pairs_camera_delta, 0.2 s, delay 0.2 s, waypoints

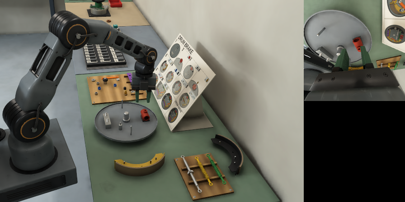R -38 -12 1254, -7 89 45, 100 3 9, 34. Base. Camera 807, 7 -83 -56

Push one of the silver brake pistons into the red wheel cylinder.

position x=-48 y=-67 z=+39 rotation rx=-19.4 ry=+26.3 rz=+23.0 grip=+5 | base forward=+0 left=+0 turn_left=+0.0
